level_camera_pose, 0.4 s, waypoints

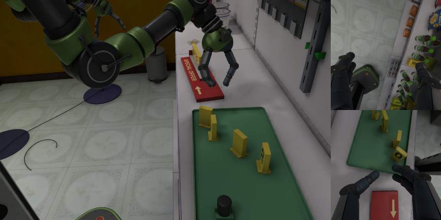R 121 362 649, -4 86 -51, -97 -15 -19, 27, tips 0 -23 145, 12 21 147, -12 21 147. L -330 385 1335, 9 99 12, 99 -10 12, 126, tips 0 75 145, 12 -74 147, -12 -74 147. Base. Camera 1438, -6 57 82, 100 10 0
R530591412496586449403485481027t500500500i500500500m500500500 L417596584509599512599490512126t500500500i500500500m500500500 B500500500

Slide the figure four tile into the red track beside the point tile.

R534591368504575434405483474026t500501500i500501500
